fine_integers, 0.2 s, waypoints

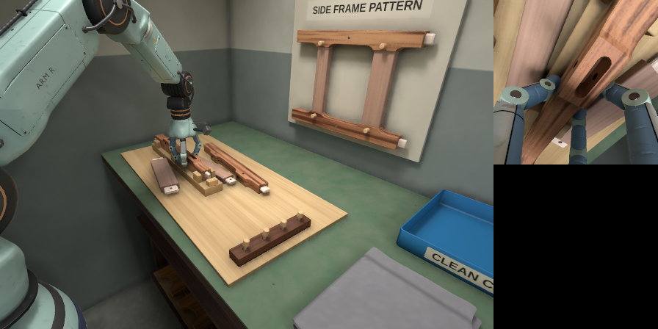R 491 273 64, 0 0 -100, -99 12 0, 27, tips 0 -28 150, 16 14 145, -11 12 146. Base. Camera 24 -461 467, 64 62 -45, 69 -72 -1
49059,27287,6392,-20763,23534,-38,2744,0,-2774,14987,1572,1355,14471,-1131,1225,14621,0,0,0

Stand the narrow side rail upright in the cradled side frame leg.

48823,29186,6489,-21500,22843,5,1234,0,991,13071,579,-1037,13375,-1,-1443,13219,1,-20,-4
